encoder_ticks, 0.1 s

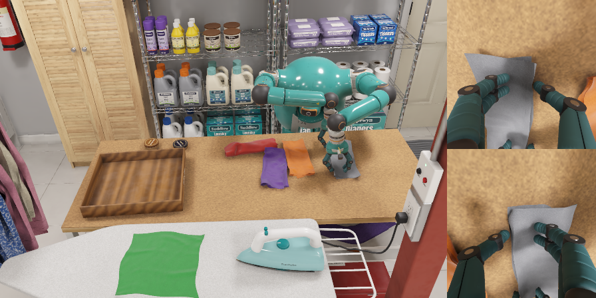R joints 134 39 -82 103 105 -77 2, 424 72 25, 0 13 -99, 0 99 13, 40, tips 0 -29 146, 12 28 147, -12 28 147. L joints 134 41 -94 69 -74 91 -35, 602 78 24, 0 14 -99, 1 -99 -14, 39, tips 0 29 145, 12 -28 147, -12 -28 147. Torso joints 333. Base. Camera 1969 -216 1102, -81 -12 -58, -11 99 -5
3571,2491,1111,3221,3248,1173,2074,40,0,-29,146,12,28,147,-12,28,147,3574,2517,976,2838,1204,3082,1648,39,0,29,145,12,-28,147,-12,-28,147,333,0,0,2048

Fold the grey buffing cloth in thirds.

3562,2489,1106,3223,3237,1180,2076,40,0,-28,146,12,27,147,-12,28,147,3565,2516,974,2840,1199,3073,1650,40,0,29,145,12,-28,147,-12,-28,147,333,0,0,2048
